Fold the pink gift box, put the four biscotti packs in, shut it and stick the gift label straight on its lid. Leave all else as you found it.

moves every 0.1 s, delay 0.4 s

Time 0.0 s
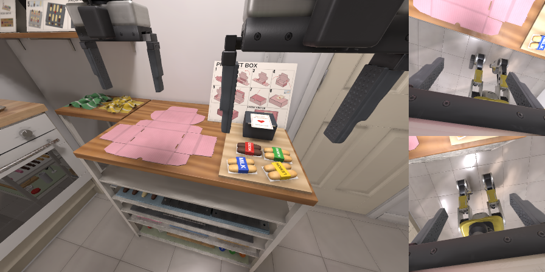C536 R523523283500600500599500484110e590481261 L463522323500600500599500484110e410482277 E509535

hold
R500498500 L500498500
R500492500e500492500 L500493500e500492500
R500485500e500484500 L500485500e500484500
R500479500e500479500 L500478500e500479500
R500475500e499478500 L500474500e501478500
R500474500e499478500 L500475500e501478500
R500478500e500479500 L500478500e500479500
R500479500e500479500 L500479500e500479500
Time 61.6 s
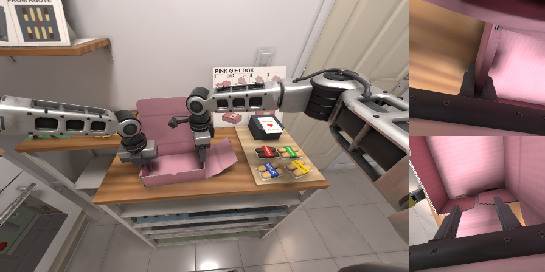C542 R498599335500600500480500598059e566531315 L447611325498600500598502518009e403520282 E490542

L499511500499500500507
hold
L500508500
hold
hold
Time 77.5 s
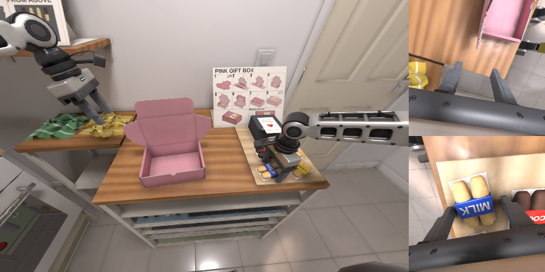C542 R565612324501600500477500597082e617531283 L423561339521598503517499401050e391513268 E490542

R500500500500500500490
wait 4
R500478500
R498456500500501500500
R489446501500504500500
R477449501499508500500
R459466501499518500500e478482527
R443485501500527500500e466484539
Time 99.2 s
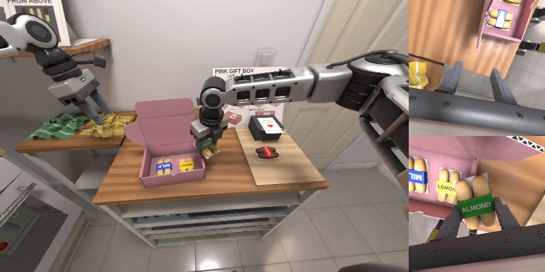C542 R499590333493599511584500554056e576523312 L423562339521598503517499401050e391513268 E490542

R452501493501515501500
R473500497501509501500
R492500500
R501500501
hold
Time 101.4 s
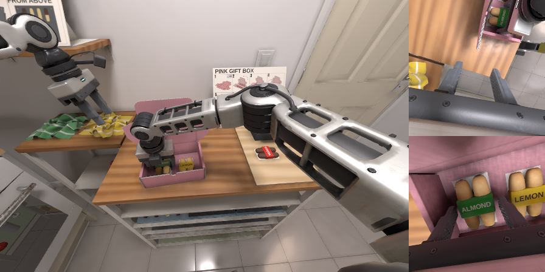C542 R461610328498599513599500516072e531536311 L423562339521598503517499401050e391513268 E490542

R560487506498473497500e562489506
R567498507498470497500e565496502
R568500507498469497500e565500496
R569502506497469497500e563502490
R569502506497470497500e562502484
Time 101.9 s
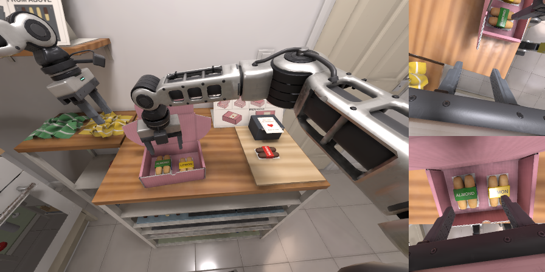C542 R476586329497599512593499537082e552521314 L423561339521598503517499401050e391513268 E490542

R569502508498470497500e559503479
R569502509498470497500e553505476
R568502512498470497500e547506474
R567502514498470497500e541506473
R566502516498470497500e534505474
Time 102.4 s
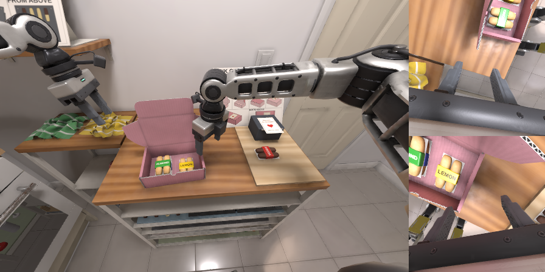C542 R512586333496600506558497581082e586522308 L423562339521598503517499401050e391513268 E490542

R564502517498471497500e527505477
R558502516498474497500e520503481
R547502513499478498500e514501485
R527501508500487498500
R509500503500495499500
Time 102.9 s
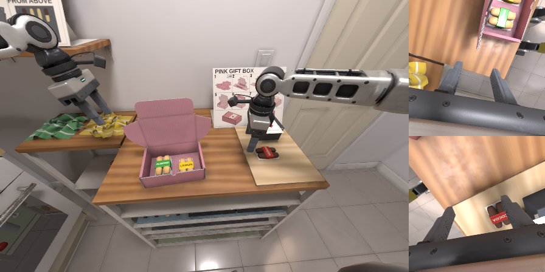C542 R545587339498600502512498599082e605525296 L423562339521598503517499401050e391513268 E490542

hold
hold
R501500501501514501528
R502500502502528502500
R502500502502533502500
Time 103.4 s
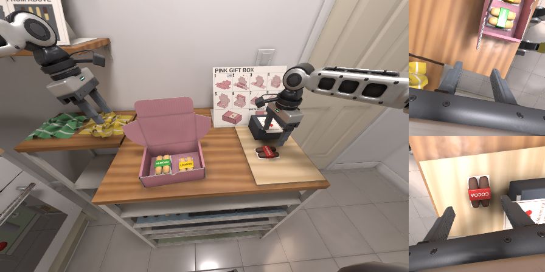C542 R565587345500600500480500598082e611525290 L423561339521598503517499401050e391513268 E490542

R502500502502533502500
R502500502502533502500
R503500502502533502500
R503500502502533502500e504498495
R503500502502533503500
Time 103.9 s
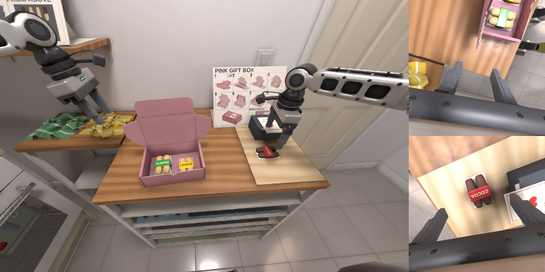C542 R566587345499600502513498599110e612526289 L423561339521598503517499401050e391513268 E490542

R503500502502533503500
R504500501501533502500
R504499502502533502500
R503500502502533502500
R503500501502533503500e502497497
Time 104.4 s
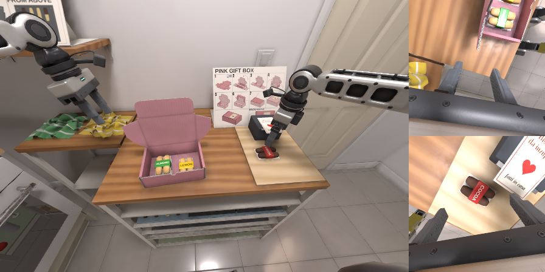C542 R567587346497600507568497573110e614526286 L423561339521598503517499401050e391513268 E490542

R503500501502531502500
R502500501501519501500
hold
hold
hold
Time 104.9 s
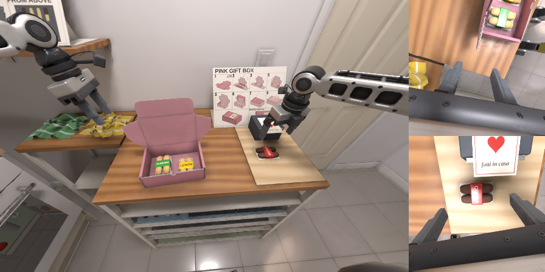C542 R570587347499599513599499513110e615526284 L423562339521598503517499401050e391513268 E490542

R499517498500497500500
R498535496500495500500
R498545496500494500500
R498545497500494501500
R499538497
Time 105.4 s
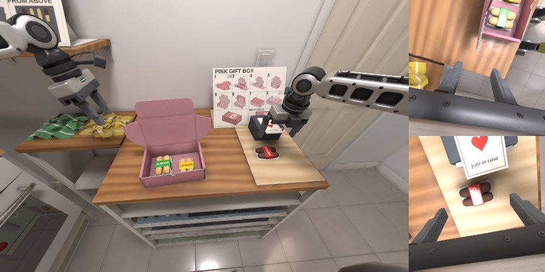C542 R570588348500599513600500503110e615526285 L423562339521598503517499401050e391513268 E490542

R500528499
R500514500
R500504500
hold
R500500500501500500460
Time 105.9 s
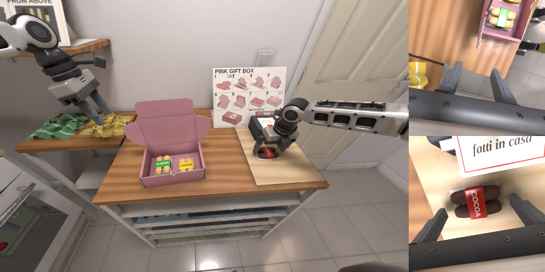C542 R569610346498599512599501511110e614533286 L423562339521598503517499401050e391513268 E490542

R500500500500500500460
R500500500500500500460
R500500500500500500490
R500500500500500500490
R500500500500500500490
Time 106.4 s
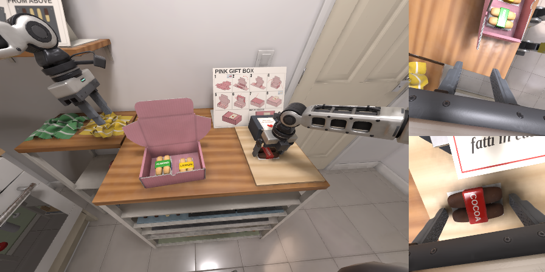C542 R569613346498599513599500511093e614534286 L423562339521598503517499401050e391513268 E490542

R500500500500500500490
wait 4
R500480500e502490498 Le500501500
R499460500
R493448497500499500500
R485449494500496500500
R472463490500485499500
R460480486499474499500
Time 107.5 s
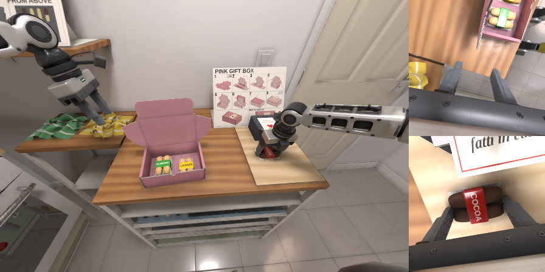C542 R569609346498599513599501511085e614532286 L423562339521598503517499401050e391513268 E490542

R450493483499469500500e485494518
R446499481500469500500e481494521
R444501482500469500500e475495525
R443501485500468501500e470498527
R441502488500468501500e463499529
